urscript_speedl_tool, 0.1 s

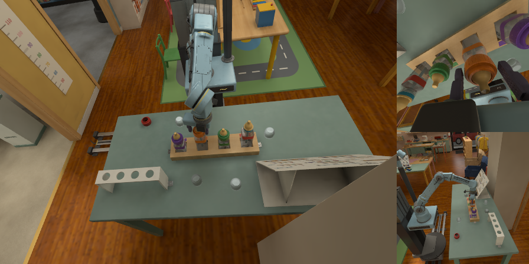R -57 644 437, 0 100 0, -97 0 26, 59. Base. Camera 806, -11 82 56, 99 13 0

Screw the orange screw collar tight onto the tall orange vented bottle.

speedl(in_tool([-0.068, 0.008, -0.003, -0.02, -0.03, -2.09]), a=5)
rq_move(46)
set_base([0.000, 0.000, 0.00])
